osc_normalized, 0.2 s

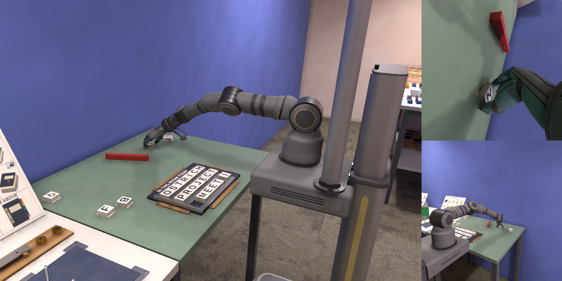R 740 -60 17, 59 -31 -75, 47 88 0, 24, tips 13 14 104, 12 64 105, 6 36 62. Base. Camera -138 1114 587, 41 -84 -35, -89 -45 3

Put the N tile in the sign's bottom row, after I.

[0.001, 0.000, -0.005, 0.000, 0.000, 0.000, 0.54, 0.000, 0.007, 0.000, 0.000, -0.009, 0.000, 0.000, 0.000, 0.000, 0.000, 0.000, 0.000]
